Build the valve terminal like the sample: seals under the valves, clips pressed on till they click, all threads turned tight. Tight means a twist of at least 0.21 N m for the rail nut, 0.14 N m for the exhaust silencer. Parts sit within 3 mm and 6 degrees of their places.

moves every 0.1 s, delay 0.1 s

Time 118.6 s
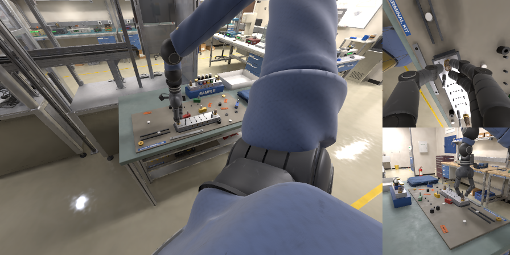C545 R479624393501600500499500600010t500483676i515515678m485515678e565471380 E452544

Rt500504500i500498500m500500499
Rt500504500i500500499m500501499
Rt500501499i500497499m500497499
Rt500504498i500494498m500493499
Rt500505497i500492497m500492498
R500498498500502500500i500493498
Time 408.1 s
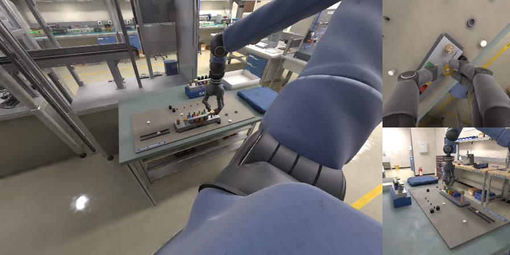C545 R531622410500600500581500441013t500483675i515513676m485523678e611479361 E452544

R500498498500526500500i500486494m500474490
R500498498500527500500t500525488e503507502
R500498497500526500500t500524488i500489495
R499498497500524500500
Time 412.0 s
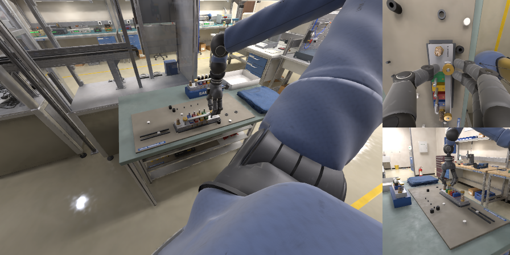C545 R531622410500600500531500405030t500474676i515526678m485526678e614484362 E452544

R503476506
R508473515
R514485529500499500500
R519503540500498500500
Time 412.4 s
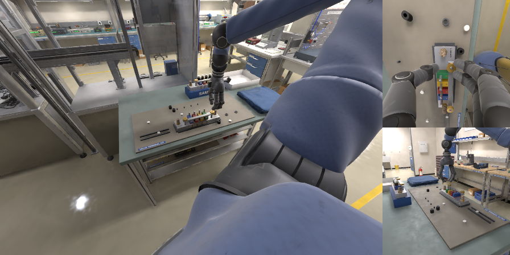C545 R534613415500600500531500405033t500472676i515527678m485527678e615479358 E452544

R521515545500498500500
R522517545500498500500
R522516544501498499500e490514519
R521516543501498499500e488514520
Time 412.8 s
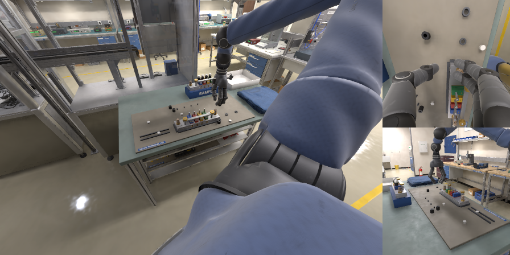C545 R542619434499600499534499406033t500472676i515527678m485527678e612483363 E452544

R519515541501498500500
R517514536501498500500
R513510526
R508505516
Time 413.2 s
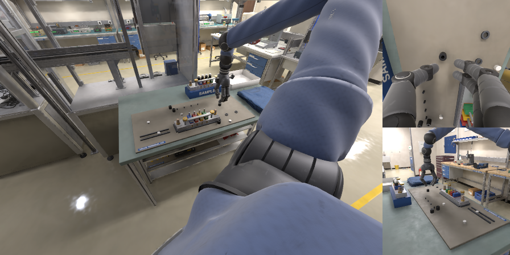C545 R550626451500600498537498407033t500472676i515527678m485527678e608488370 E452544

R504501506
hold
hold
R499498498501499500500
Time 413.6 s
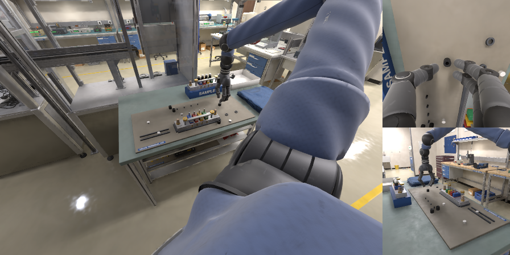C545 R552627454500600499537499407033t500472676i515527678m485527678e607490372 E452544

hold
hold
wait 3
R501504499500501500500
R501511499
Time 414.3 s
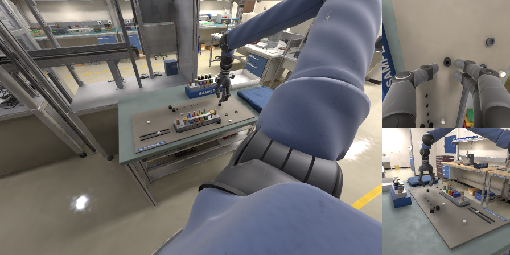C545 R551627454500600500537500407033t500472676i515527678m485527678e607490372 E452544

R501517499
R500518499
R500514498
R500509498
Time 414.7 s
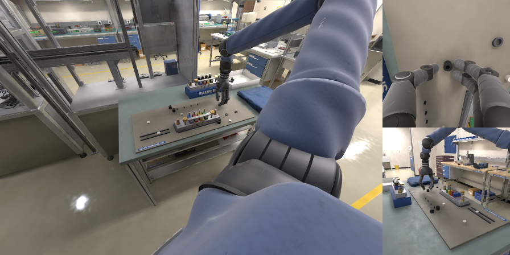C545 R551635454500600499537499407033t500472676i515527678m485527678e607494374 E452544

hold
hold
hold
Rt500504500i500495500m500495500
hold
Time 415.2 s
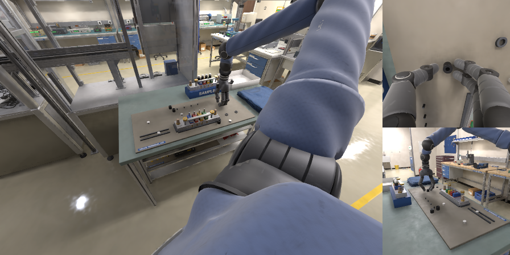C545 R551636454500600500537500407033t500472676i515527678m485527678e607496375 E452544

Rt500504500i500495500m500495500
Rt500504500i500495500m500494500
Rt500504500i500495500m500495500
Rt500504500i500495500m500494500
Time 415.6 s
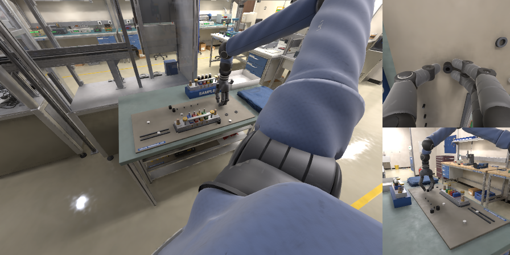C545 R551636454500600500537500407022t500476676i515521678m485521678e607496375 E452544

Rt500504500i500495500m500494500
Rt500504501i500495500m500495500
Rt500504501i500495500m500499500
Rt500502499i500498499m500497499
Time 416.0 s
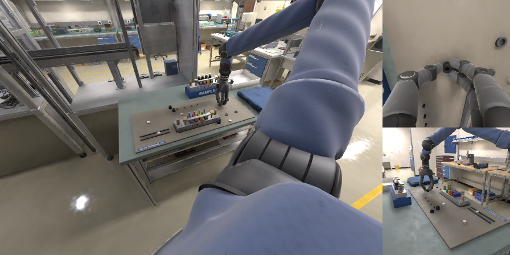C545 R551636454500600500537500407013t500481677i515516678m485515679e607496375 E452544

Rt500506496i500496497m500494497
hold
Rt500505498i500496498
Rt500506498i500495499m500495498
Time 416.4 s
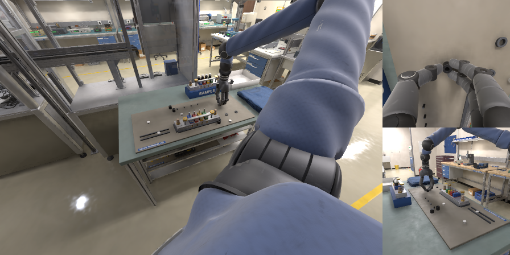C545 R551636454500600500537500407010t500482676i515515677m485514678e607496375 E452544

hold
hold
R500492498
R498484497
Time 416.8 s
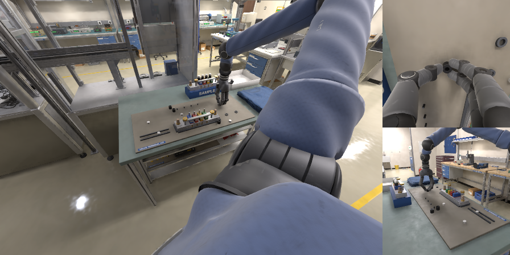C545 R551636454500600500537500407010t500482676i515515678m485514678e607496375 E452544

R488476489
R477473478
R468474470
R461478466t500507498i500495498m500494498
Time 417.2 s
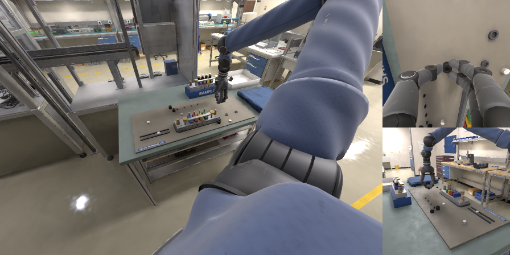C545 R547628450500600500537500407010t500482676i515515678m485514678e607491372 E452544

R459481463t500508497i500494498m500493498
R459482463t500509497i500493498
R459481463
R459481463e488490502
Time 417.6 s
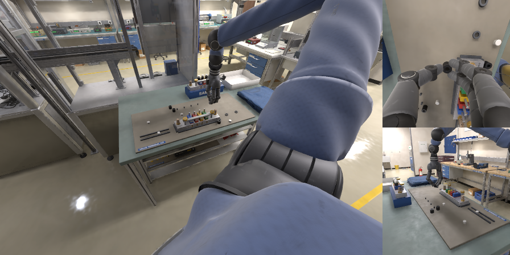C545 R530620435500600501537500407010t500482676i515515678m485514678e605486370 E452544

R458481463i500493497e485488502
R458481463
R458482463
R459483464
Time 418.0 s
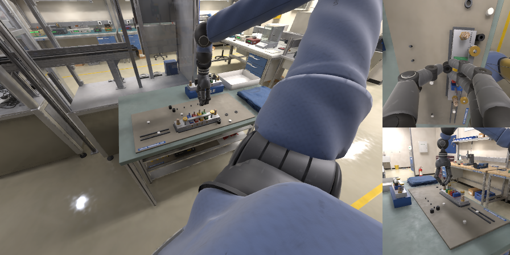C545 R515614422501600501537500407009t500482676i515515678m485514678e599480371 E452544

R462490465
R467498470
R480507481
R492512492
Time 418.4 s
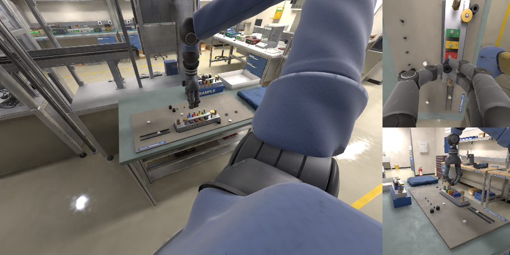C545 R498609407501600501537500407009t500482676i515515678m485514678e589475373 E452544

R499509498
R500502499t500506498i500495498m500495498
hold
hold
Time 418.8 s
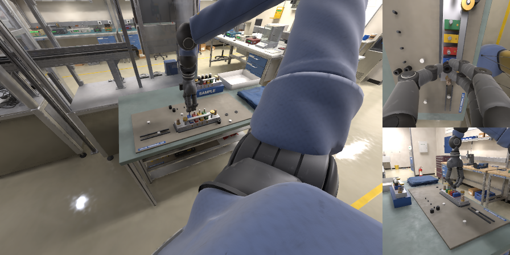C545 R496613405501600500537500407010t500482676i515515678m485514678e588476374 E452544

hold
hold
hold
hold
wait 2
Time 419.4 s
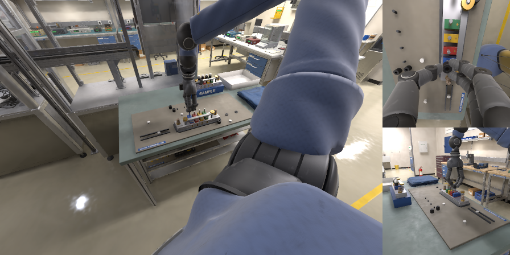C545 R496613405500600500537500407010t500482676i515515678m485514678e588476375 E452544

hold
R501501497
R501503497
R501504497
R500504498
R500502498
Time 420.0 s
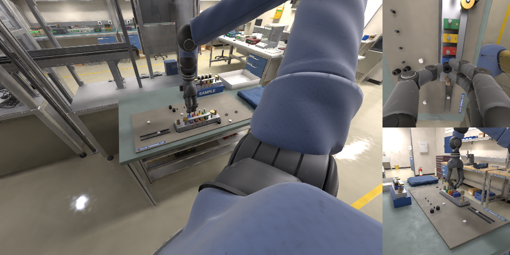C545 R496614404500600500537500407010t500482676i515515678m485514678e588477375 E452544

hold
hold
R500502499
R500507499
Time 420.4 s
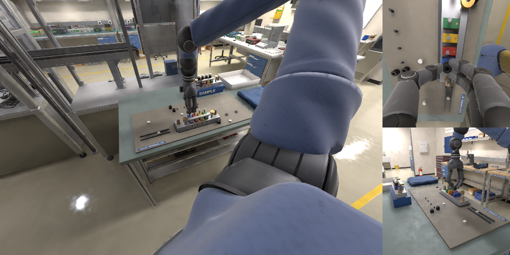C545 R496615404500600500537500407010t500482676i515515678m485514678e588478376 E452544

R500511499
R500511499
R501509498
R501506498
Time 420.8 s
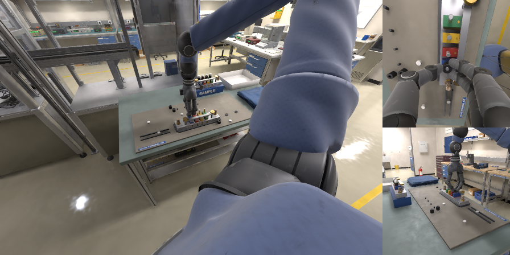C545 R496620404500600500537500407010t500482676i515515678m485514678e587480378 E452544

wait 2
Rt500508497m500494498
hold
Rt500506498i500496499m500496499
Rt500502499i500499499m500499499
Rt500499500i500501500m500501500
Rt500498500i500502500m500502500
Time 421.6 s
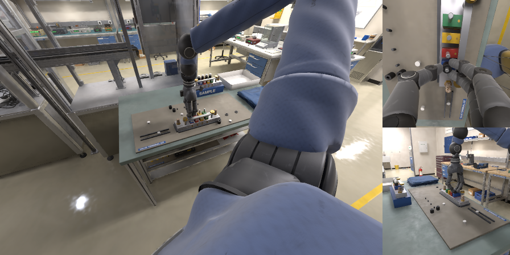C545 R496622404500600500537500407010t500482676i515515678m485514678e587481378 E452544

Rt500497500i500503500m500503500
Rt500496500i500504500m500504500
hold
Rt500499500i500503500m500504500
